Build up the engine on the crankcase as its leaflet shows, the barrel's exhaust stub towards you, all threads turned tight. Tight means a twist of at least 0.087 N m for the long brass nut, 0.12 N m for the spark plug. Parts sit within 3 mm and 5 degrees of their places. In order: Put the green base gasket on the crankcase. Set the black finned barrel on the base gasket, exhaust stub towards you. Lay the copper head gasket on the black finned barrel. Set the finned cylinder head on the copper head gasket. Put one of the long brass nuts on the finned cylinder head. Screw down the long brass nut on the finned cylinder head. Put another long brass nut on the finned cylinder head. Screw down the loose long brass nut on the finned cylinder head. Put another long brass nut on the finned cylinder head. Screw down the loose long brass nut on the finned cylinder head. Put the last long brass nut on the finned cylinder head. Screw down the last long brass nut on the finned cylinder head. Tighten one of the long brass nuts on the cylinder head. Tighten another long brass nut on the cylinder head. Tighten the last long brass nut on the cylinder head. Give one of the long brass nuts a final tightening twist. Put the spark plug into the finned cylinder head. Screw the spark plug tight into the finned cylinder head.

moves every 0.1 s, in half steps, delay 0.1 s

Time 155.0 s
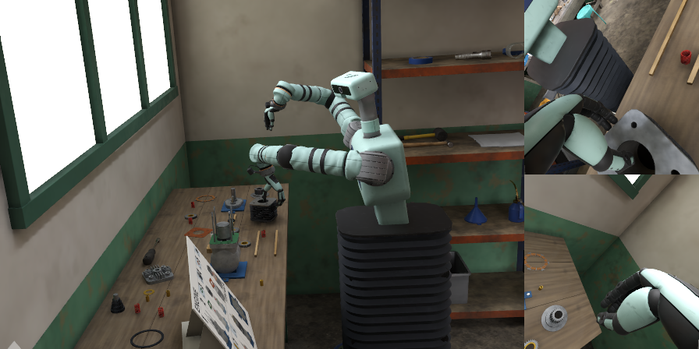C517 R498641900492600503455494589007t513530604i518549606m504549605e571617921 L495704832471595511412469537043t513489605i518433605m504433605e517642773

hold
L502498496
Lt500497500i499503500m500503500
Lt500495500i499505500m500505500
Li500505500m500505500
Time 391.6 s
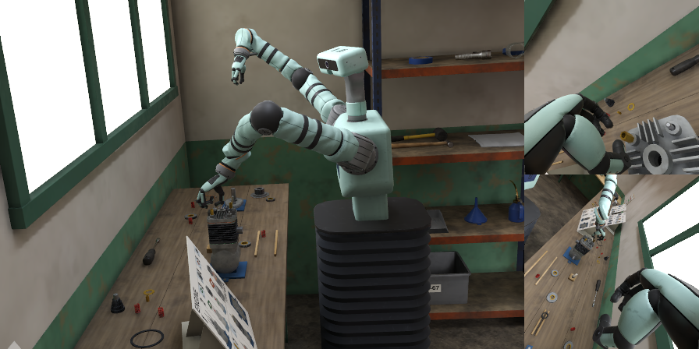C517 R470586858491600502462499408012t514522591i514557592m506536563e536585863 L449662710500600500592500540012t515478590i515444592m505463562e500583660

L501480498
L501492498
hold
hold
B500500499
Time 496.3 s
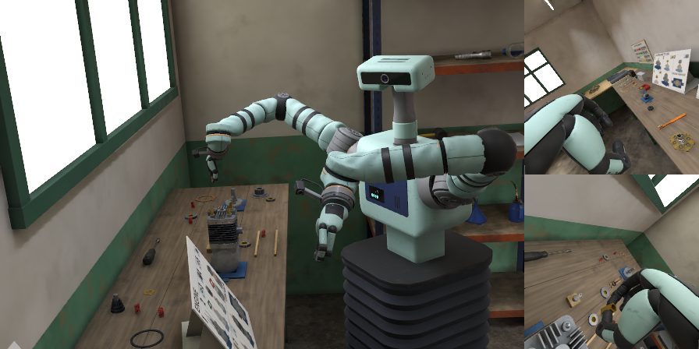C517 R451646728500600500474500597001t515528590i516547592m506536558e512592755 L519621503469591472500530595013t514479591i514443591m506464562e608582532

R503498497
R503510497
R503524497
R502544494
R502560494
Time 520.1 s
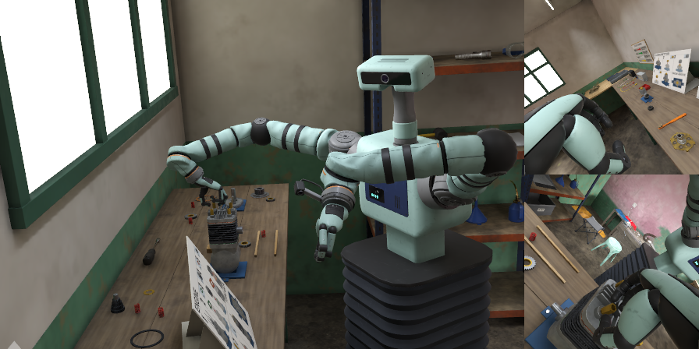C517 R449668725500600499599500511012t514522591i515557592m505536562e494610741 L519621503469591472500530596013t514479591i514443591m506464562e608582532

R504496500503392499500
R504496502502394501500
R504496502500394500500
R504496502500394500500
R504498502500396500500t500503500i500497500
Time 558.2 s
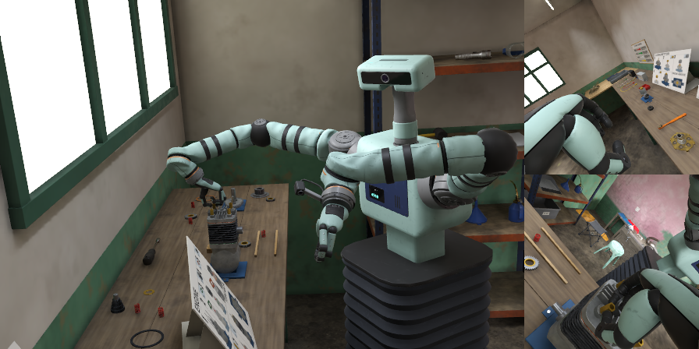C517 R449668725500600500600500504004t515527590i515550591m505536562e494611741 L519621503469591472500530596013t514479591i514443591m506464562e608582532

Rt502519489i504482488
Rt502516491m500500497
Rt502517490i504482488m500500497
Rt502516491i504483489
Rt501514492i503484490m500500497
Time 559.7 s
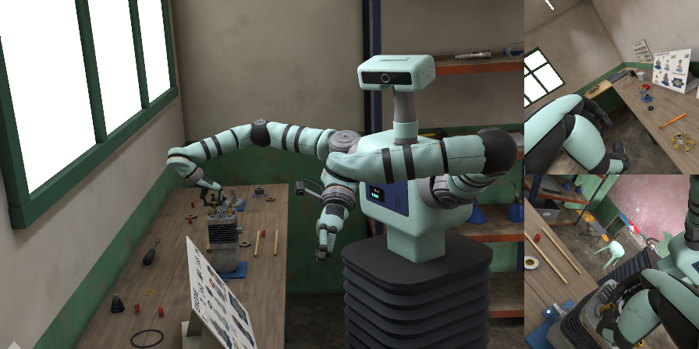C517 R450668725500600500600500505001t515529589i516548591m505538553e494611741 L520621502469591472500530596013t514479591i514443591m506464562e608582532

Rt503519489i504481486
R500500500500506500500
R500500500500514500500m500500499
R500500500500518500500
R500500500500518500500
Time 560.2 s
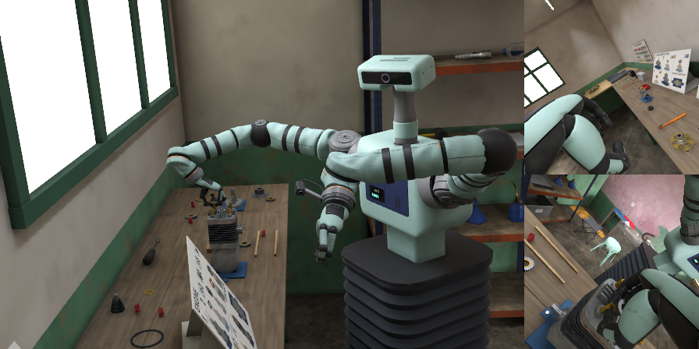C517 R449668725500600500600500497001t514530590i516548592m505538553e494611741 L520621503469591472500530596013t514479591i514443591m506464562e608582532

R500500500499516502500
R500500500499514502500
R500502500500510500500
hold
hold
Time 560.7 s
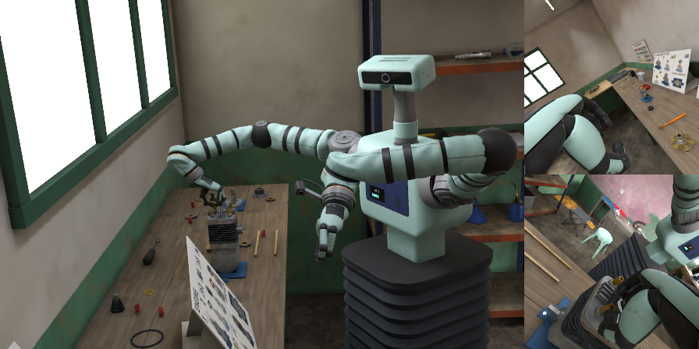C517 R449668725500600500599500485001t513530590i516548592m505538552e494612742 L520621503469591472500530596013t514479591i514443591m506464562e608582532

R500502500500504500500
R500502500500506500500
R500502500500508500500
R500502500499508502500
R500502500499508502500
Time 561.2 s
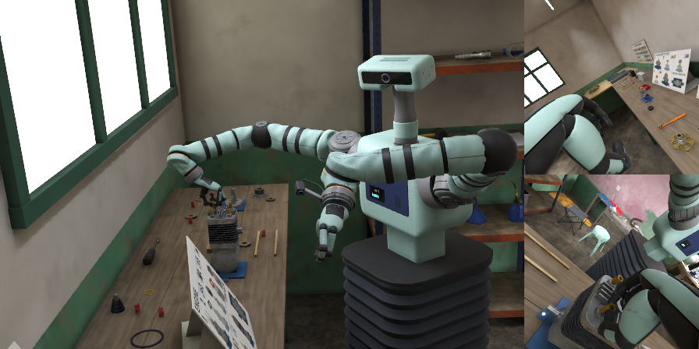C517 R449668725500600500598500481001t513530590i516548592m505538552e494613742 L520621503469591472500530596013t514479591i514443591m506464562e608582532

R500502500500508500500
R500502500500508500500
R500502500500508500500
R500502500500508500500
R500502500500508500500
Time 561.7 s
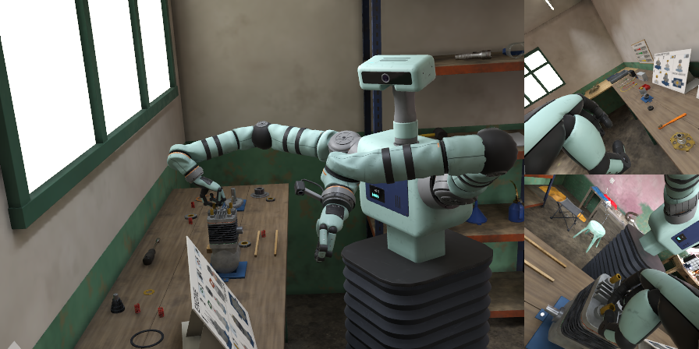C517 R449668725500600500597500475001t513530590i516548592m505538552e495613743 L520621503469591472500530596013t514479591i514443591m506464562e608582532

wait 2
Rt505515492i503484489
Rt502505498i501494497
Rt500499500i500501500
Rt500498500
R501500503t500497500i500502500
Rt500497500i500503500
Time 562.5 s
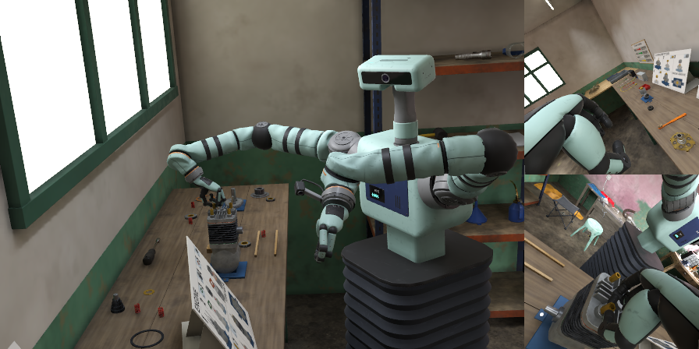C517 R449669725500600500596500472002t513529590i516549592m505538552e495614744 L519621503469591472500530596013t514479591i514443591m506464562e608582532

Rt500494500i499507499m500500502
Ri498508499m500499505
Rt501496501i499505500m500499507
Rm500499506
Rm500500505
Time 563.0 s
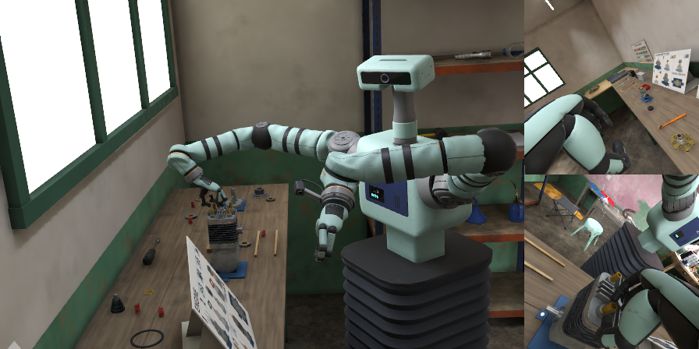C517 R449669725500600500596500472012t513523590i514557591m505537557e495614744 L519621503469591472500530596013t514479591i514443591m506464562e608582532

R503496499i500499500
Rm500500502
hold
R504494500m500500501
R504488500
R503484499
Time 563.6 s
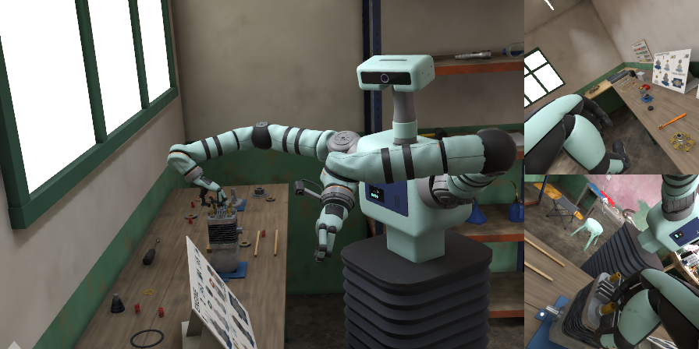C517 R449668725500600500596500472012t514522591i515557592m505536562e495614744 L519621503469591472500530596013t514479591i514443591m506464562e608582532

R503476499
R502472501
R502480501
R504492500
hold
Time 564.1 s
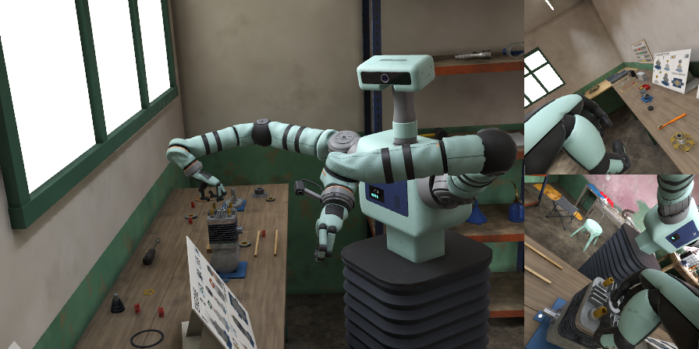C517 R449663725500600500596500472012t514522591i515557592m505537562e495611744 L519621503469591472500530596013t514479591i514443591m506464562e608582532

hold
R516496498500504500500
R531496498500506500500
R548498499500506500500
R560496497499508502500
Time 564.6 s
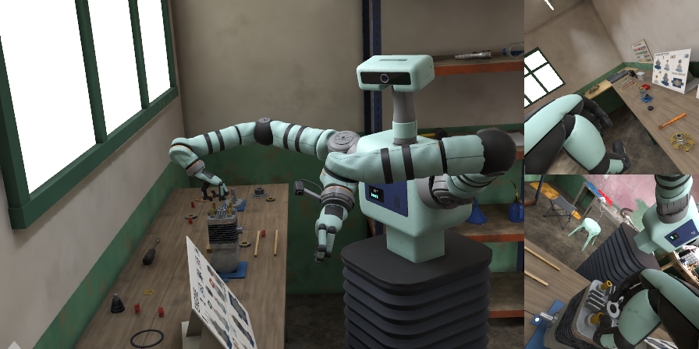C517 R452663725500600500595500470012t514522591i515557592m505537562e498611747 L519621503469591472500530596013t514479591i514443591m506464562e608582532

R554496497498508499500
R540496498498506499500
R522498499
hold
hold
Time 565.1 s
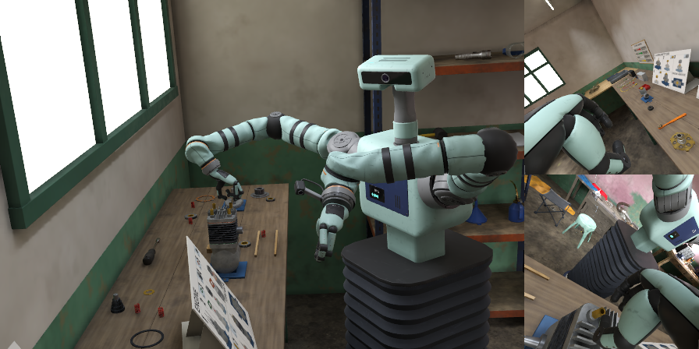C517 R463663724499600500594501465012t514522591i515557592m505537562e506609757 L520621503469591472500530596013t514479591i514443591m506464562e608582532

hold
R503502499
R504510502
R504516502500498500500
R502520501t501503500i500497500
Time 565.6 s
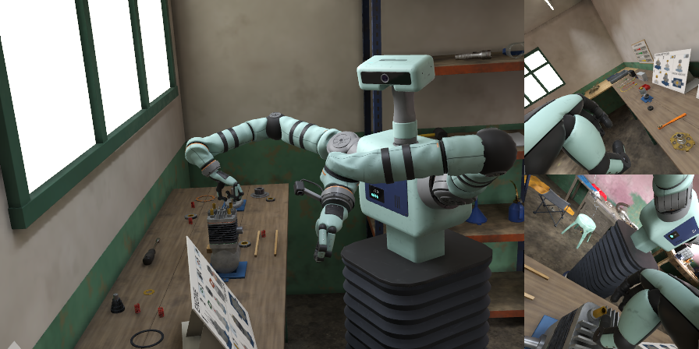C517 R463665724500600500593500465012t514522591i515557592m505537562e506609756 L519621503469591472500530596013t514479591i514443591m506464562e608582532

R503516499t501505500i501495500
R503508499i500495500
Ri500495500
Rt500502500i500495500
Ri501495500
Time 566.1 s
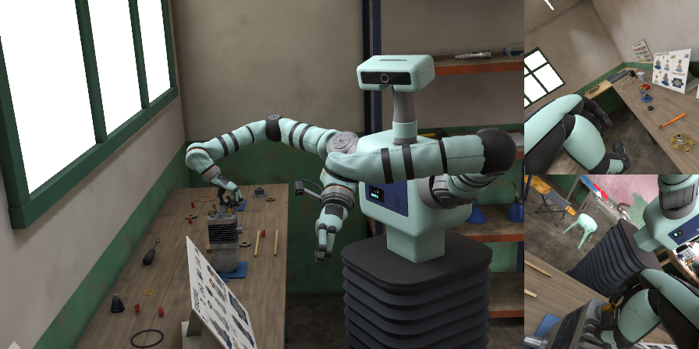C517 R463669724500600500594500465005t515526591i515552592m505537562e506611756 L519621503469591472500530596013t514479591i514443591m506464562e608582532

R504496502500502500500t500502500i501495500
Rt500502500i500499500
R503498499t500502498i500496498
R503498499500502500500t501510494i502489493m500500498
R502498501500504500500t502517489i504483487m500500497
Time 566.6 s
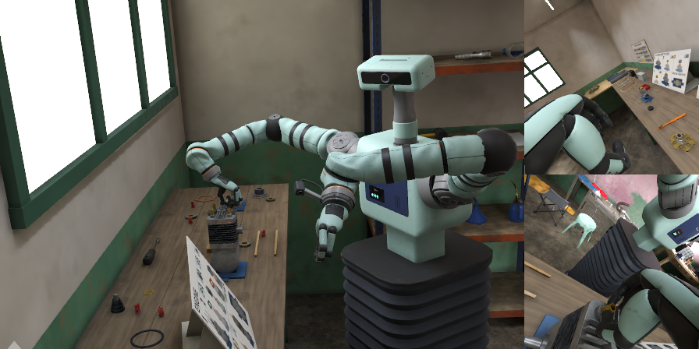C517 R463668724500600500593500464002t515528591i515548592m505537562e506611756 L519621503469591472500530596013t514479591i514443591m506464562e608582532

R502496501500520500500t502519488i504482486
R502496501500536500500t502520488i504480485m500500497
R501496503500532500500t503520488m500500497
R502496501500522500500
R502498501499518502500m500500497
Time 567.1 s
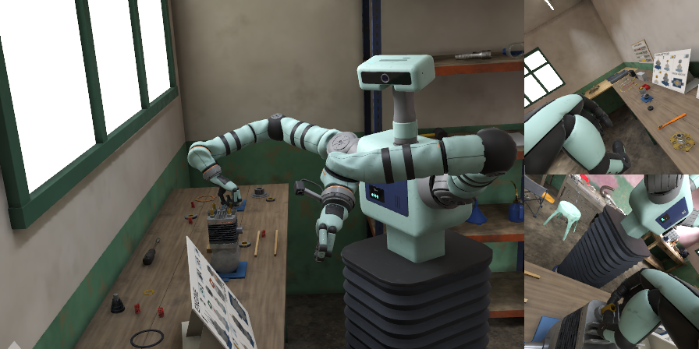C517 R463668724501600500585499447000t513529590i516547592m505537558e508610758 L519621503469591472500530596013t514479591i514443591m506464562e608582532

R502498501499516502500
R502498501502516501500
R502498501502518501500t505520487i504480484m500500498
R502498501500518500500
R502498501500518500500
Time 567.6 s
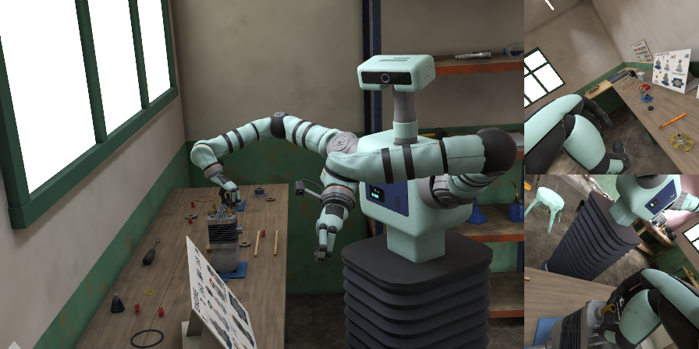C517 R463668724500600500575500434000t512529591i516547592m505537555e510609760 L519621503469591472500530596013t514479591i514443591m506464562e608582532

R502498501500518500500t506520487m500501498
R502498501499516502500
R502498501499516502500
R502498501500518500500
R502498501500518500500
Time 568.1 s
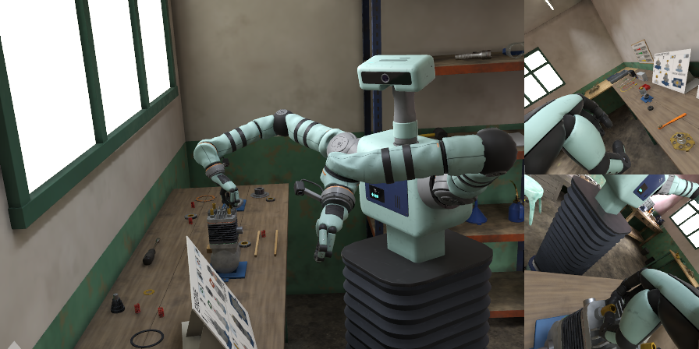C517 R463668724500600500563500422001t511529591i516547592m505538553e513608762 L519621503469591472500530596013t514479591i514443591m506464562e608582532

R502498501500516500500
hold
Rt508520486
R502498501499502502500
hold
